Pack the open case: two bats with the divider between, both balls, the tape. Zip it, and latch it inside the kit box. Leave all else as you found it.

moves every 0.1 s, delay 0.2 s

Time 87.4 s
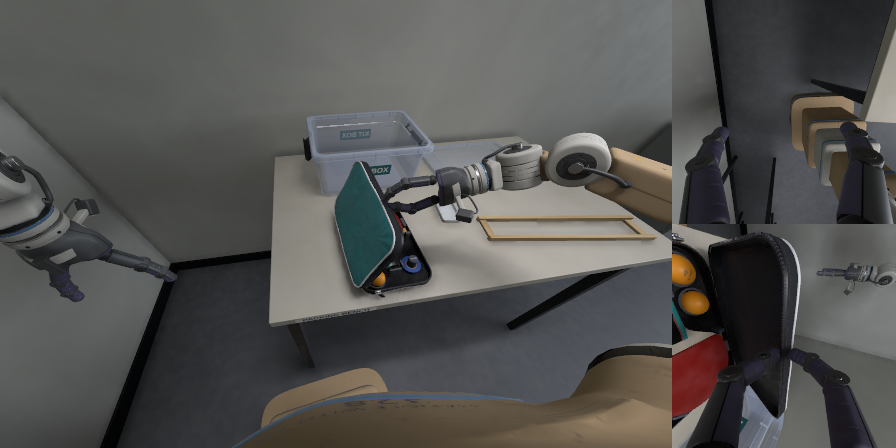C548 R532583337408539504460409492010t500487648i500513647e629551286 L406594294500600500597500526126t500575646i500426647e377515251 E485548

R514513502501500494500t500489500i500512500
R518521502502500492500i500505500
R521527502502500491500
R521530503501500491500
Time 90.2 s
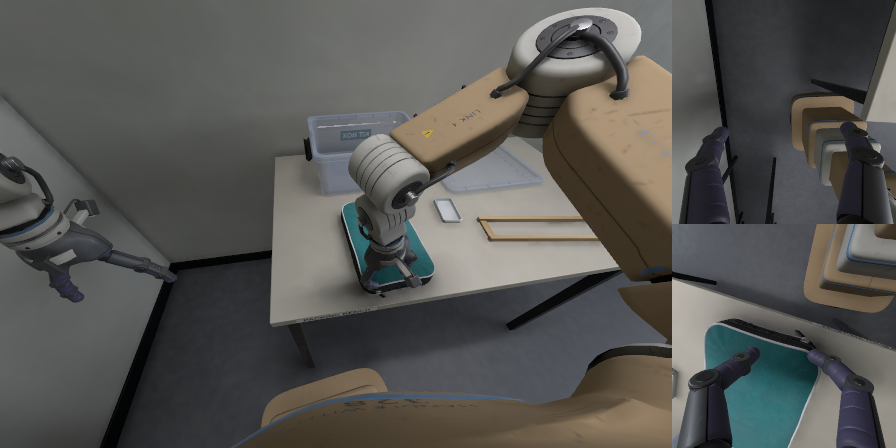C548 R531617306522597505410522462055t500464646i500536646e556519315 L406594294500600500597500526126t500575646i500426647e378515251 E485548

hold
hold
hold
hold
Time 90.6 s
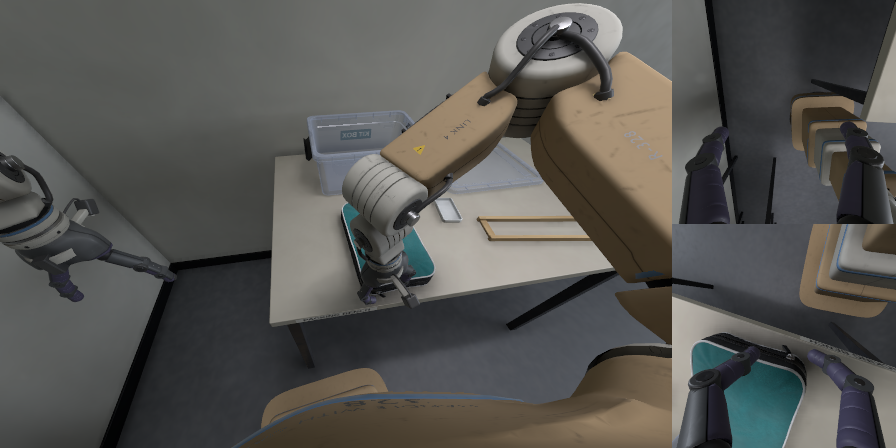C548 R530618302521598504410521462055t500464646i500536646e555519315 L406594294500600500597500526126t500575646i500426647e378515251 E485548

R500500499
hold
hold
hold
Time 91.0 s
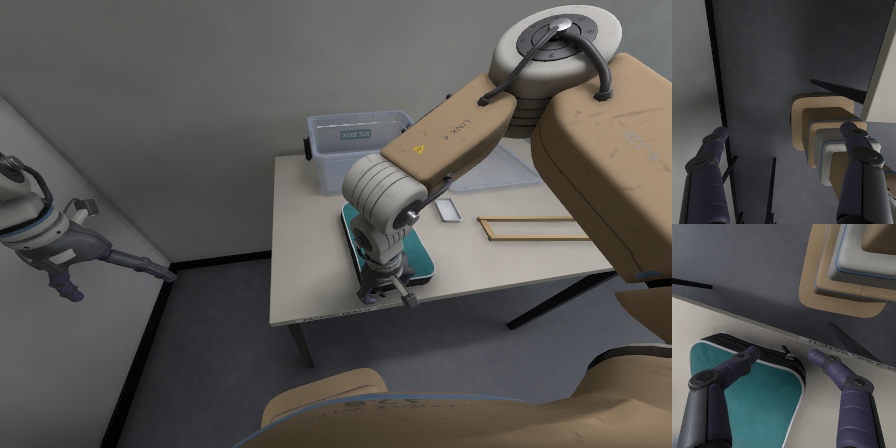C548 R529618302521598504410521462055t500464646i500536646e555519315 L406594294500600500597500526126t500575646i500426647e378515251 E485548

R504512497500501510500 L523501509498489494500e512494512
R506524495500501520500 L545504519496478488500e522489521
R506525498503501518500 L554504523496474486500e521496522
R503521502506501512500 L554505523496473485500e515509521
R500514505506500506500 L552506521496473484500
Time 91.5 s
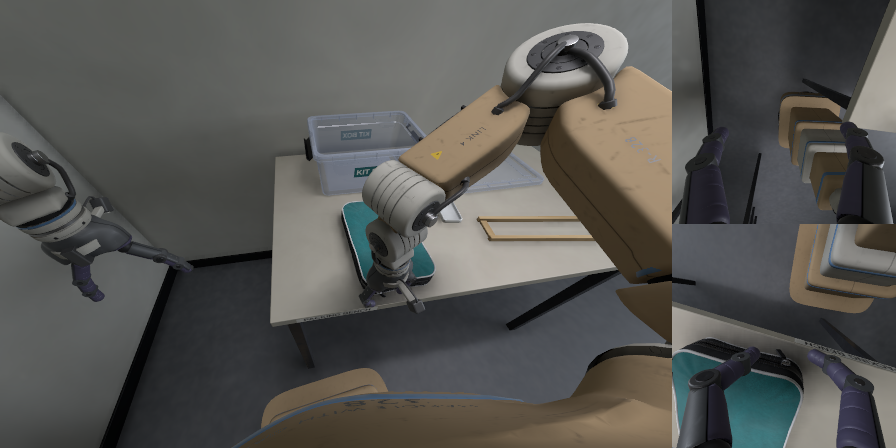C548 R530625302504600504407505463055t500464646i500536646e568526318 L418596299511599497589492545126t500575646i500426647e385513257 E485548

R501507508505500502500 L552506521496474484500
R503503510 L553506522496473485500
R504500511 L554506522496473485500
R504499512 L554506521496473484500
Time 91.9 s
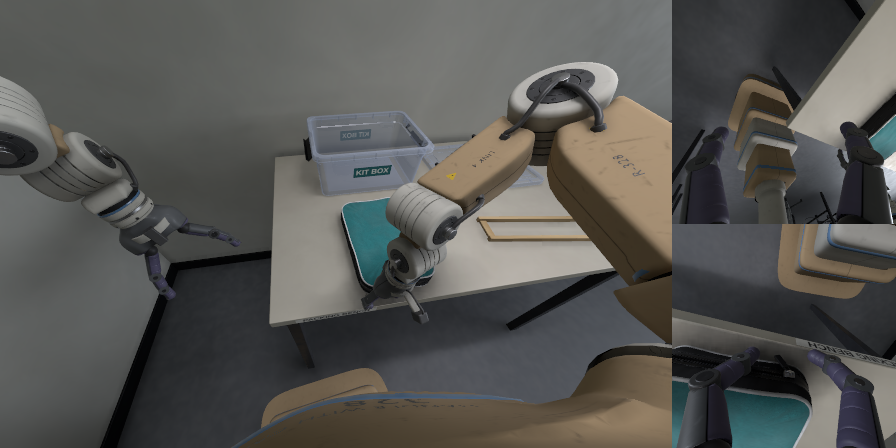C548 R531632305496599512407501464055t500464646i500536646e571531319 L444599310535594500557479579126t500575646i500426647e389521265 E485548

R503498511t500506500i500494500 L554506522496473484500
R499498502t500512500i500488500 L553505522496473485500
R495499493t500512500i500488500 L553506521496473485500
R495499492t500503499i500497499 L553506520497473484500
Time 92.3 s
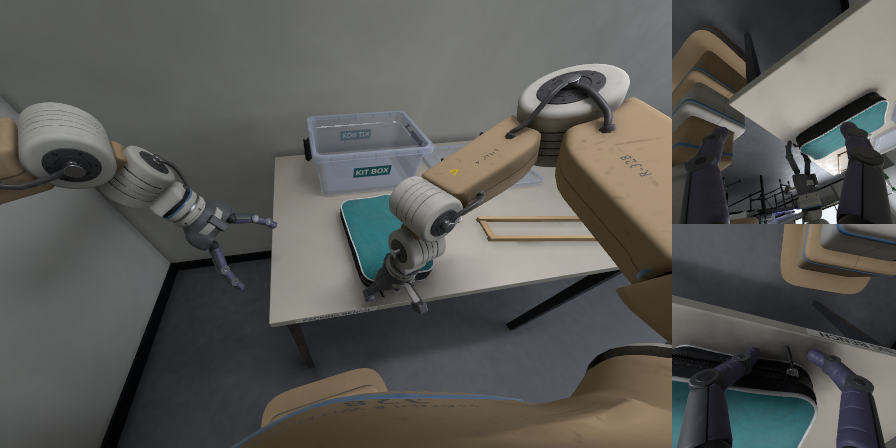C548 R532632309496599512407501464050t500467646i500533647e573531319 L464602319551586509522476595126t500575646i500426647e394533271 E485548

Rt500504499i500494499 L552505520497473484500
Rt500502500i500497500 L553505521496473485500
Rt500504499i500495499 L553506521496473485500
Rt500503499 L553506521496473485500
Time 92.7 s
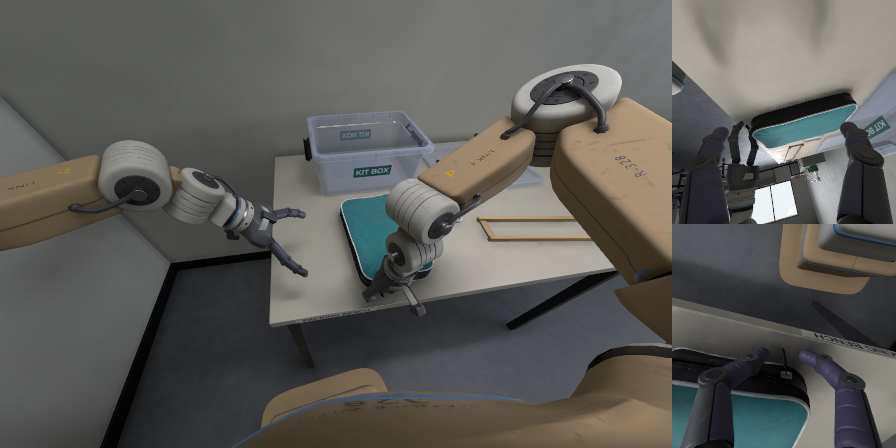C548 R530632308496599512407501464032t500476646i500524646e571531319 L487605329562574526479483596126t500575646i500426647e404547276 E485548

Rt500499500i500501500 L550506519497474486500
Rt500502500i500497500 L538509514498480489500
L525512509499486493500
L511508504500493496500
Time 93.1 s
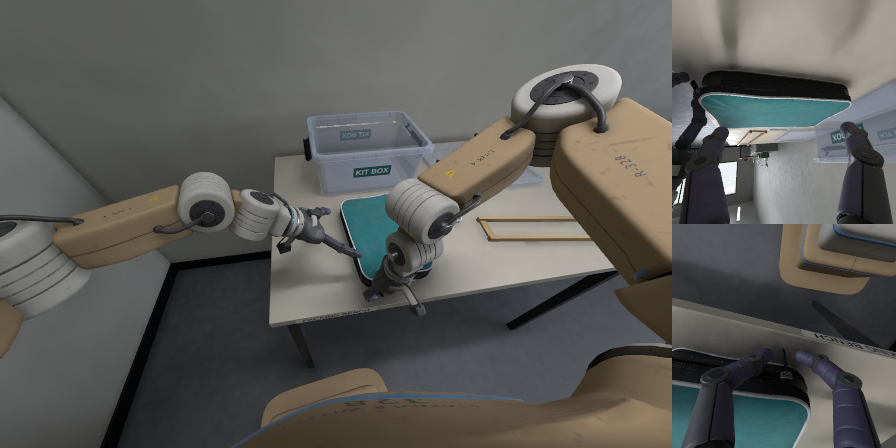C548 R530632307496599512407501464027t500478645i500522645e571531319 L509608338562564545444497583126t500575646i500426647e418558279 E485548

Rt500498501i500502501 L502502500
hold
hold
hold
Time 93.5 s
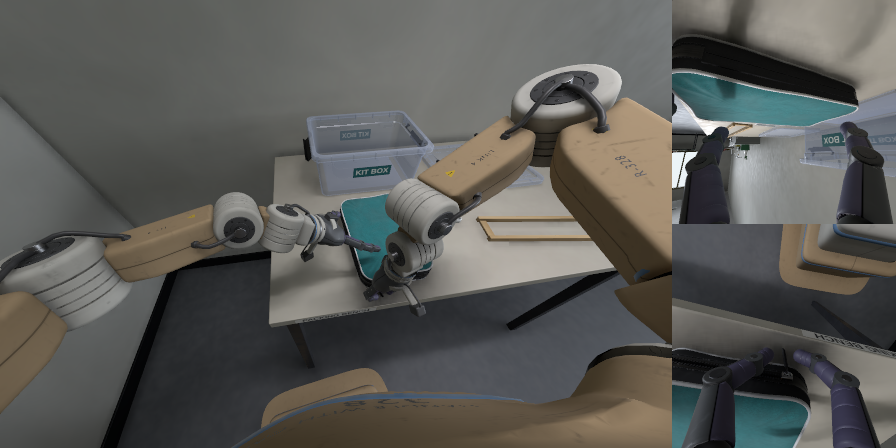C548 R530632307496599512407501464024t500479646i500520646e571531319 L513611340561561550437500577126t500575646i500426647e421562278 E485548

hold
R499498499
R498498499 L499498499
hold
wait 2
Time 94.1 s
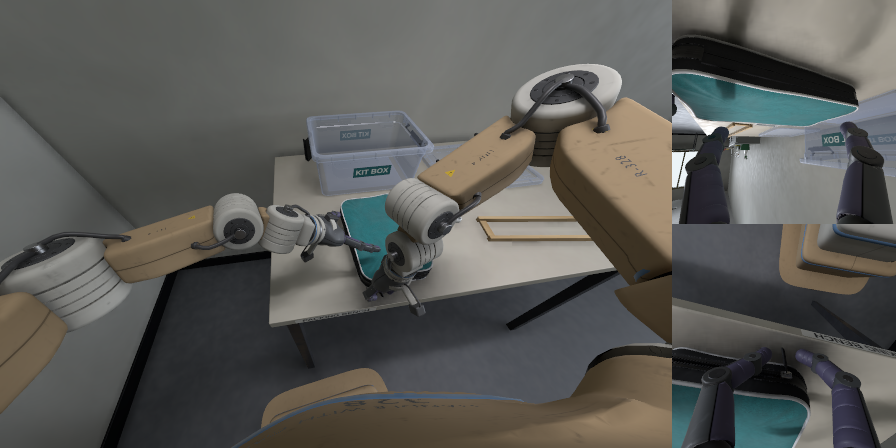C548 R530631308496599512407501464027t500478646i500521646e571531319 L513611340561561550437500577126t500575646i500426647e421562278 E485548

R499500498498498499500t500503499i500496499
R498501498497497499500t500510497i500487496
Rt500505500i500496500
R500499499499500500500t500503501i500498501
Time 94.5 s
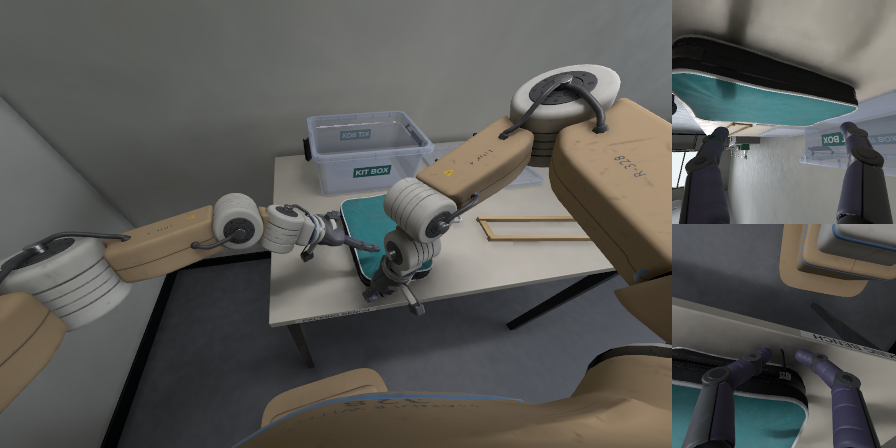C548 R529632307497600509408501461019t500481645i500518645e571531319 L513611340561561550437500577126t500575646i500426647e421562278 E485548

Rt500501501i500500502
Rt500504501i500497501
Rt500504500i500496500
Rt500504500i500495500
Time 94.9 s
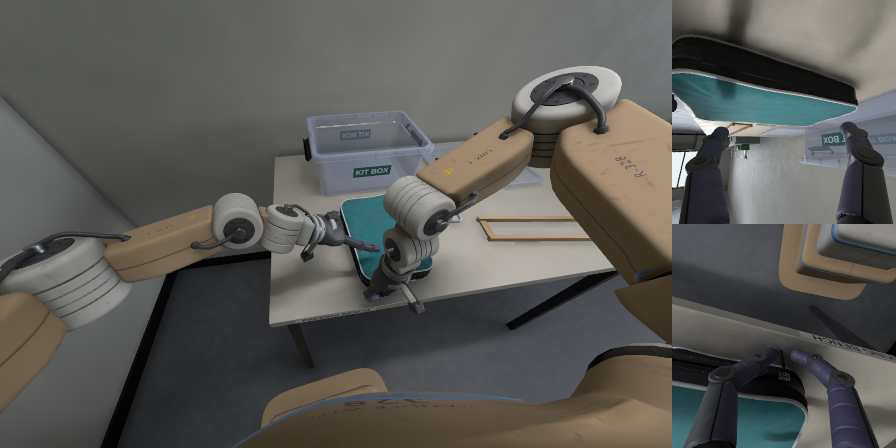C548 R529632307497600508408500461012t500486646i500514646e571532319 L513611340561561550437500577126t500575646i500426647e421562278 E485548

R499499498t500505500i500495500
Rt500505500i500496500
Rt500505500i500495500
Rt500501500i500495500
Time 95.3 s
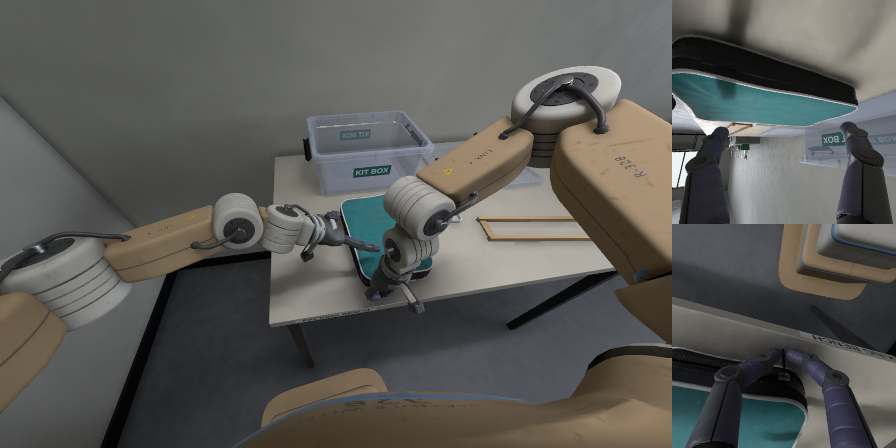C548 R529632307497600508408500461002t500491646i500509647e571532319 L513611340561561550437500577126t500575646i500426647e421562278 E485548

Rt500511494i500483491
Rt500523486i500468478
Rt500531478i500458466
R500498498t500530479i500459467 L500498498
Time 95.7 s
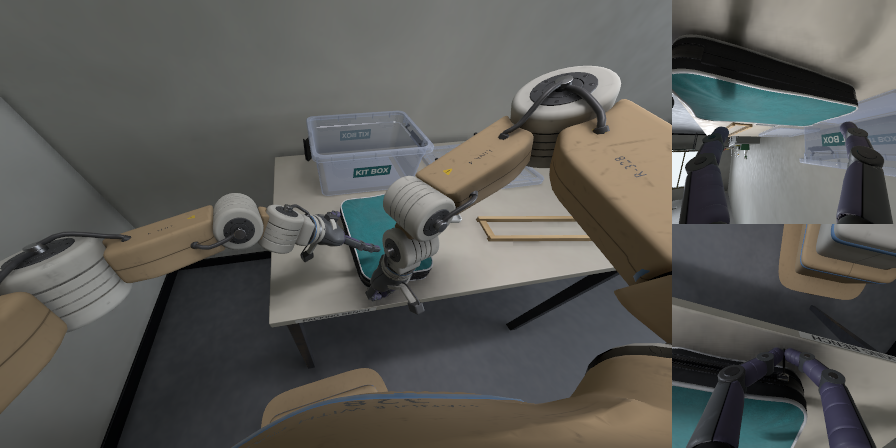C548 R529632307497600508408500461000t500493645i500507646e571532319 L513611340561561550437500577126t500575646i500426647e421562278 E485548

R499498491 L503499495
R497498484t500529480 L507500492
R496499479 L509500490
R496498479 L509500490
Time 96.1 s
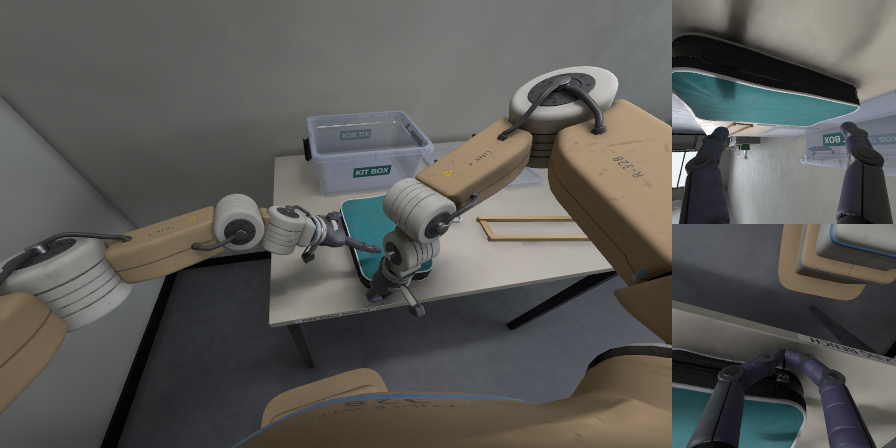C548 R529632304497600508408500461000t500494645i500506646e569532319 L515611339561561550437500577126t500575646i500426647e422562278 E485548

R497498479 L509500490
R497498481 L508501491
R497498488 L504500493
hold
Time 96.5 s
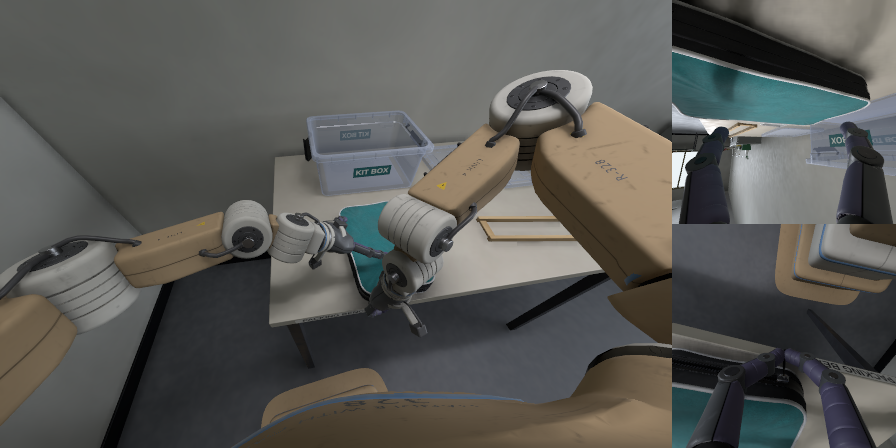C548 R528632296497600508408500461000t500494645i500506646e563533319 L519612335561561550437500577126t500575646i500426647e424564278 E485548

hold
hold
R500498498 L501511500500499500500
L501521502
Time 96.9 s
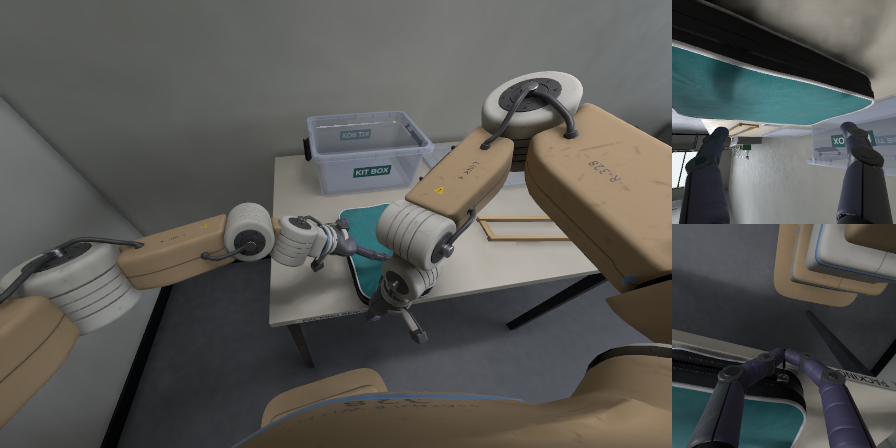C548 R527632295497600508408500461000t500494645i500506646e562533319 L519612335561561550437500577126t500575646i500426647e424564278 E485548

L501520501500499500500
R500498499499498499500 L499514500
R503492499495491496500 L499511499
R507487499490485494500e513486499 L499511498
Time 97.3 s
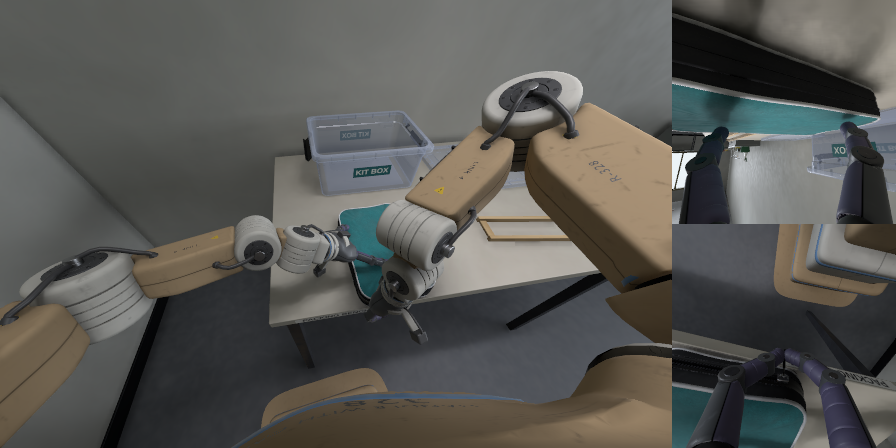C548 R527632295497600507408500460000t500494645i500506646e562533319 L520620336560561551436500576126t500575646i500426646e426568277 E485548

R515487503488484493500 L499512498
R523489506489486493500
R530493507494492496500 Lt500498501
R533496507
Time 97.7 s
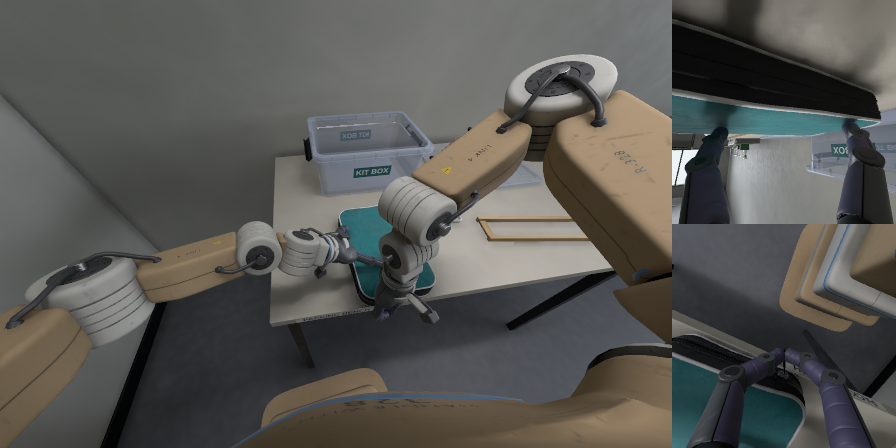C548 R534628296507599492419501441000t500494645i500506646e570528319 L520620336561560552435500576126t500576645i500425646e427569277 E485548

R534495507 Lt500497501
R534495507500500500500 Li500502501
R534497507
R533498507500498499500e531497490 Lt500496502
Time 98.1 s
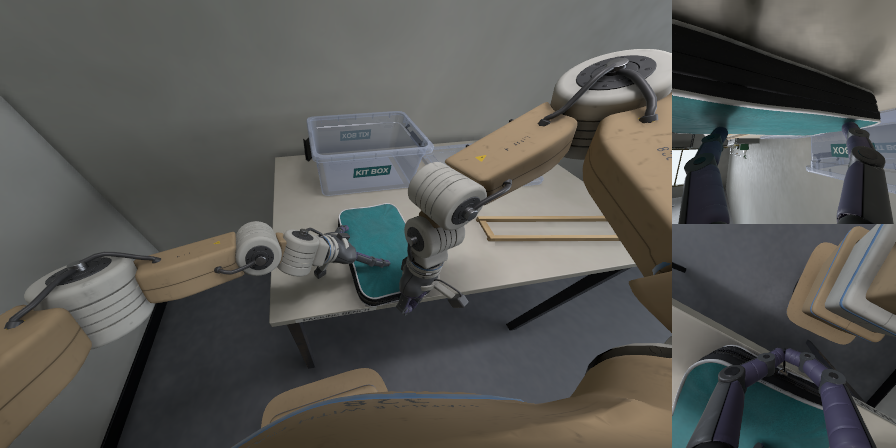C548 R548627299508599490420500439000t500494645i500506646e585527317 L520620336561560552435501576126t500576645i500425646e426569277 E485548

R529497507501491499500e524496491 Le504500501
R522497507501482500500e517496493 Lt500495502
R518498508500474500500e510496495
R515498510500469499500 Lt500495502i500503501
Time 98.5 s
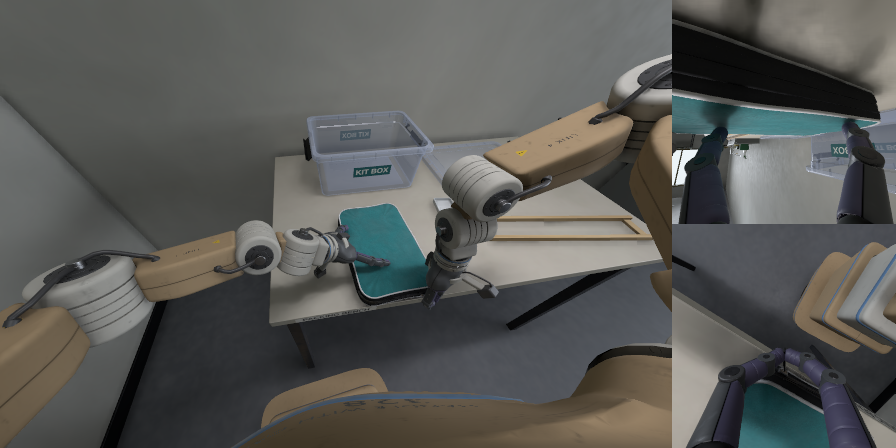C548 R560627302509599491430500429000t500494645i500507646e596526313 L520620337561560552435500576126t500576646i500425646e426568277 E485548

R512497512501467499500
R510497513501468500500
R509498514500467500500 Lt500494503i500504502
R507498515500467500500e508505497
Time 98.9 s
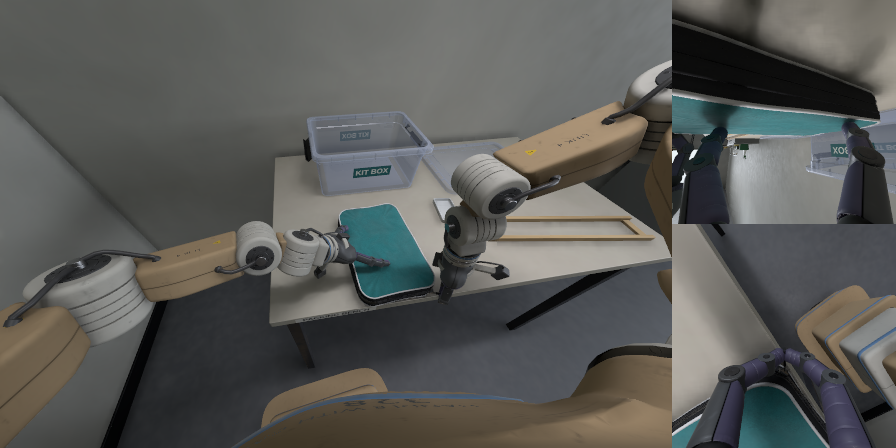C548 R566627308513599497475500403000t500494645i500507646e599526312 L520620337561560552435500576126t500576645i500425646e426568277 E485548

R505497516500467500500e508506497
R503497516500467500500e507503497 Lt500494502
R501498516500467500500e504499498 Lt500493502i500505502
R499498517500468500500e502498499
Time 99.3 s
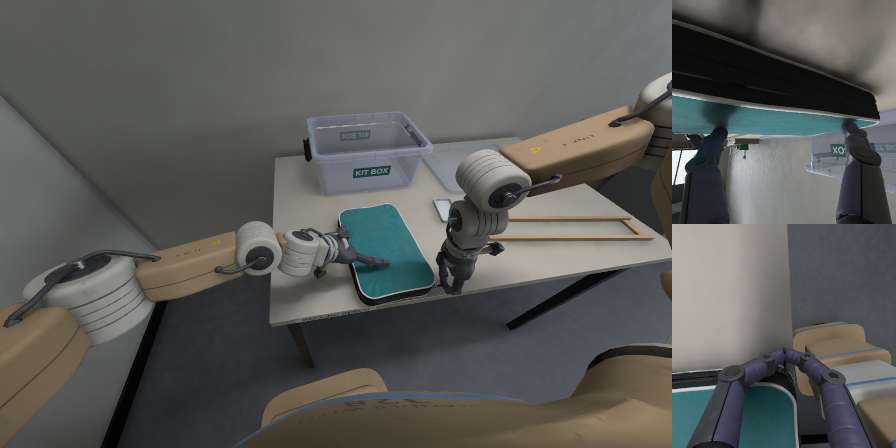C548 R568627315514599502518499402000t500494645i500507646e602527311 L520620337561560552435500576126t500576646i500425646e426568278 E485548

R496497520500471500500e501498500
R494497523500476501500e496498501
R493498527501486501500 Li500506502
R492498531 Lt500492502
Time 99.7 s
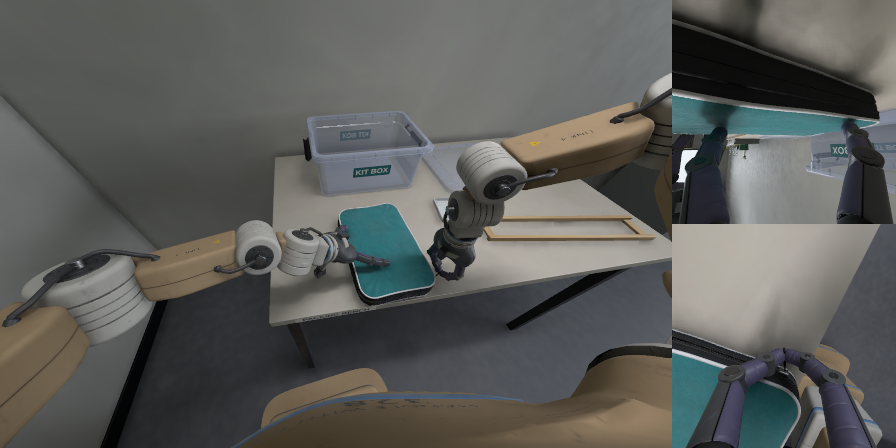C548 R567626323511599507557499418000t500494645i500507646e602526311 L520620337561560552435500576126t500576646i500425646e426568278 E485548

R492497532e490508506
R492497533t500528481i500458466e487509507 Li500507503
R492498532e485504507 Lt500492503
R492497532e479502508 Li500508503
